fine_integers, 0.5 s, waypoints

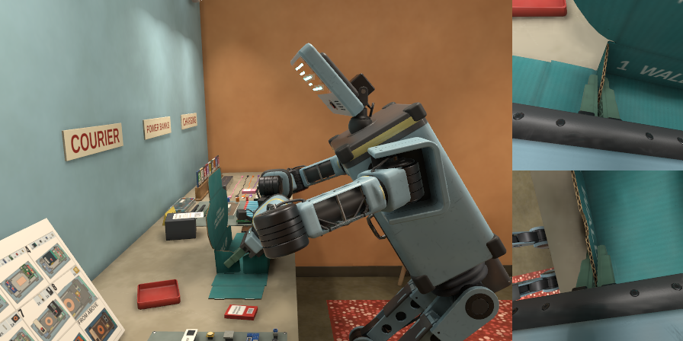R 408 -16 28, 0 47 -88, 100 1 0, 3. L 515 131 38, 74 2 -67, 2 -100 0, 3. Base. Camera 293 1267 494, 12 -98 -16, -99 -11 -4
40830,-1640,2832,-19367,-19584,-4853,276,51550,13085,3834,-28618,-306,-12728,302,0,0,0

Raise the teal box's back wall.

41110,-1626,2339,-19547,-19419,-4856,0,51300,12962,1857,-29456,-150,-10748,411,12,-3,-3
